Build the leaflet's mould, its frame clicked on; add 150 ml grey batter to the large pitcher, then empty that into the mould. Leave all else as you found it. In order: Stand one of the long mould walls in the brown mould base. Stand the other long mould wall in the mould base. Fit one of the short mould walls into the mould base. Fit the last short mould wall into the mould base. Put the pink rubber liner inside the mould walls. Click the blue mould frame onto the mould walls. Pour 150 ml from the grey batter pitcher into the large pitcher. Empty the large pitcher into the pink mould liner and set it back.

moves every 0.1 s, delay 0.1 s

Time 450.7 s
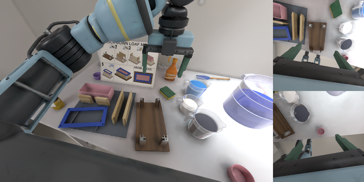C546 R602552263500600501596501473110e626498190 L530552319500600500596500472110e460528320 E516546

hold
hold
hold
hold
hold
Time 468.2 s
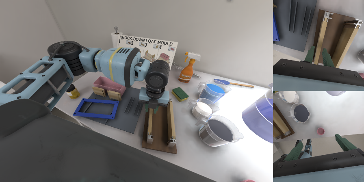C546 R604552257500600501594501467110e624498183 L516601313500600500597500476028e439542329 E520547

L481499515500518500500
L481500515500518500500
L480500514500518500500
L480500514500518501500e479497498
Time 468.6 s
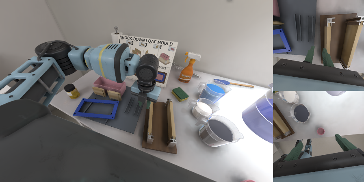C546 R604552257500600501594501467110e624498182 L507600319500600500587499451028e429542328 E520547

L481501515500518501500
L481500515501518500500
L480500515501518500500
L480500514500518500500
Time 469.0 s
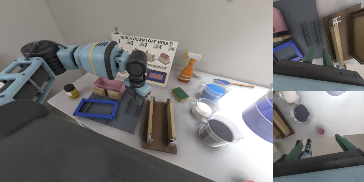C546 R604552257500600501594501467110e624498182 L499600325500600500570500429028e420542326 E520547

L481500514500518500500
L481500514500518500500
L481500515500518501497
L480500515500519501497
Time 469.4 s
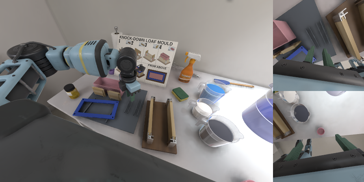C546 R604552257500600501594501467110e624498182 L490600331500600500548499412026e412543324 E520547

L480500514500518500500
L480500514500518500500e484497493
L481501514500518500500
L481502514501518500500
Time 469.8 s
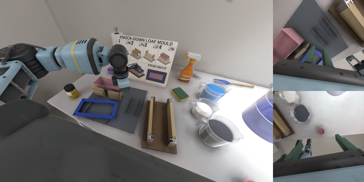C546 R604552257500600501594501467110e624498182 L482601338500600500522499402025e405542322 E520547

L481504514500518501500
L481503515500518500500
L481504514500518500500
L480505514500518500500
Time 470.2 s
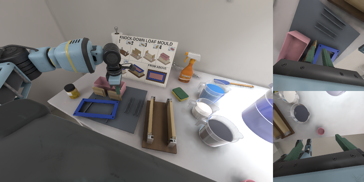C546 R604553257500600501594501467110e624498182 L473602344501600500495500400025e399544319 E520547

L481506513500518500500
L487509510501513500500
L492511506501508501500
L497507503500504501500
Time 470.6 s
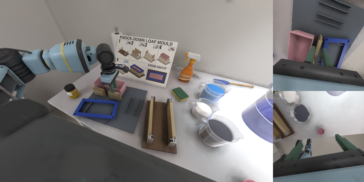C546 R604552257500600501594501467110e624498182 L467606349500600500473500404025e396546317 E520547

L499502501
hold
hold
hold
L501505499500500499500
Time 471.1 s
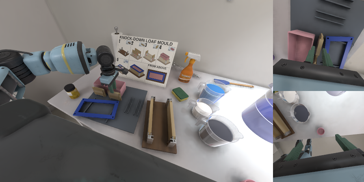C546 R604552257500600501594501467110e624498183 L466607350500600500471500404025e396546317 E520547

L501511498
L501516497
L501518498
L500515499e501502501
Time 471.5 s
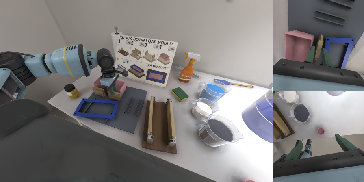C546 R604552257500600501594501467110e624498183 L466612349501600500470500404025e396548317 E520547

L500510500
hold
L500501500
L500500500500500500475
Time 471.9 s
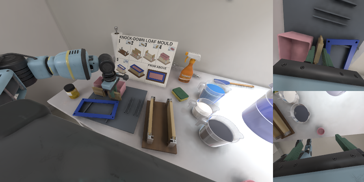C546 R604552257500600501594501467110e624498182 L466615348501600500470500404025e396548317 E520547

hold
hold
hold
hold
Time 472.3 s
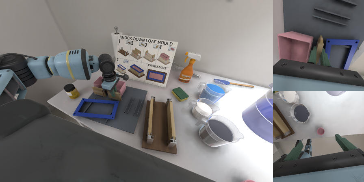C546 R604552257500600501594501467110e624498182 L466615348501600500470500404013e396548317 E520547

hold
L501493500
L503484500
L512474497
L524467494500499500500
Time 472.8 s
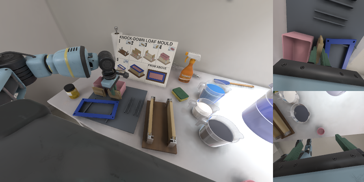C546 R604552257500600501594500467110e624498182 L469609348501600500471500404013e398546318 E520547

L533464493500498500500
L537464492499497500500
L540467492499497500500e532483513
L542472491500497500500e536483512
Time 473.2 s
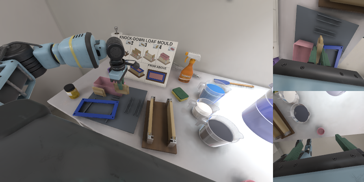C546 R604552257500600501594500467110e624498182 L484593345501600499474499403013e409540323 E520547

L544479490500498500500e539487511
L547485490500498499500e542491509
L550492490500497499500e545494508
L552497490500497500500e548496505
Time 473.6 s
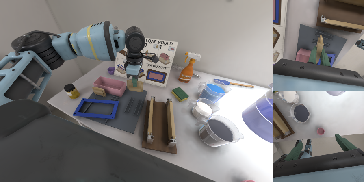C546 R604552257500600501594500467110e624498182 L505586341501600499478500402013e428535327 E520547

L552504490500497500500e550501503
L552504491e549501499
L549510491500498500500e548504497
L545511493500497499500e543505495
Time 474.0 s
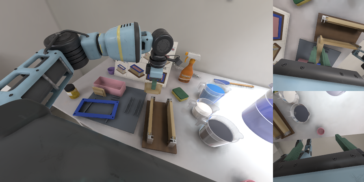C546 R604552257500600501594500467110e624498182 L527589336500600499482499402013e450536328 E520547

L529513496
L513511498
L503507499500500500500
hold
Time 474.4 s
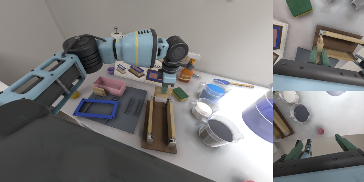C546 R604552257500600501594500467110e624498182 L535593335501600499483499401013e458538326 E520547

hold
hold
L500502500
L500504500
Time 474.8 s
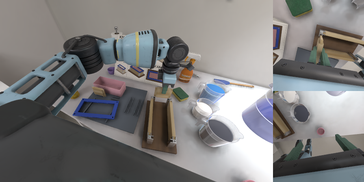C546 R604552257500600501594501467110e624498182 L535594335501600499483499401013e458538326 E520547

L500507500501500501500
L500510500
L501514500
L501519500
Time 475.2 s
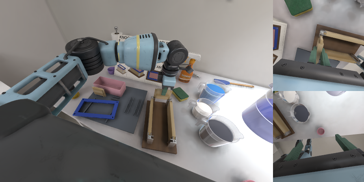C546 R604552257500600501594501467110e624498182 L536598335500600500483500401013e459540326 E520547

L500525500
L500528500
L500526500
L500521500e501508499
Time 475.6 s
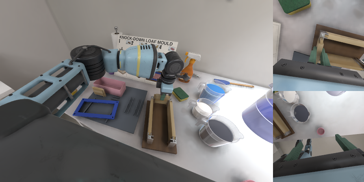C546 R604552257500600501594501467110e624498182 L536609335500600500483500401013e459547326 E520547

L500513500
L500507501
hold
hold
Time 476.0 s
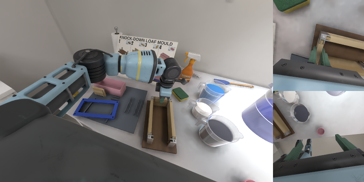C546 R604552257500600501594501467110e624498183 L536613335500600500483500401013e459548326 E520547

L500501500500500500515
hold
hold
hold
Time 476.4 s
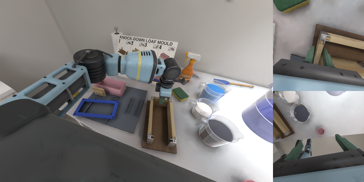C546 R604552257500600501594501467110e624498182 L536614335500600500483500401028e459549326 E520547

hold
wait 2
L500492500
L500482500
L498469500
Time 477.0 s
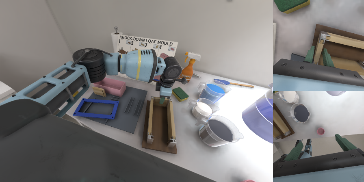C546 R604552257500600501594501467110e624498182 L536610335500600500483500401028e459547326 E520547

L494462501
L480469505500501500500
L464483509e465488506
L453493512500502500500e455493506
